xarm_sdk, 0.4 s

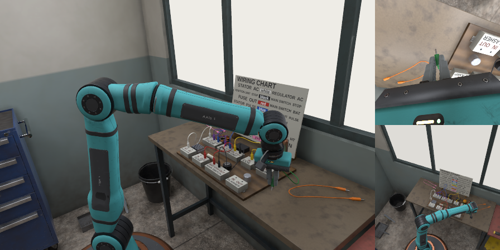R 264 -603 89, 16 -1 -99, 7 100 0, 9. Base. Camera -547 -692 658, 83 40 -39, 40 -91 -10
arm.set_servo_cartesian([263.9, -602.6, 89.3, -180.0, 9.3, 175.7])
arm.set_gripper_position(70)
base.move(0.0, 0.0, 0.0)

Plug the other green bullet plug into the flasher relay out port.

arm.set_servo_cartesian([275.8, -556.3, 96.5, -180.1, 27.1, 164.5])
arm.set_gripper_position(0)
